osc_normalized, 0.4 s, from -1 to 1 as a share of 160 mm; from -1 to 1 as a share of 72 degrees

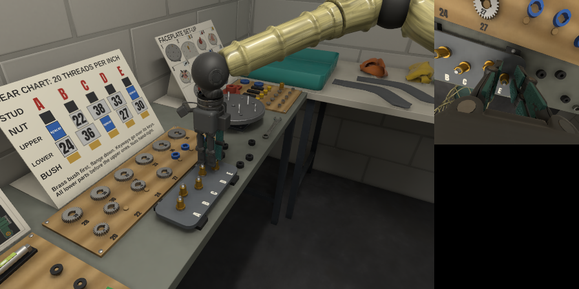R 771 -117 56, 0 0 -100, 18 -98 0, 26. Camera 356 402 509, 51 -67 -53, -79 -61 1

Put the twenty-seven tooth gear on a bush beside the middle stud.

[0.236, 0.229, 0.234, 0.003, -0.002, 0.254, 0.05]
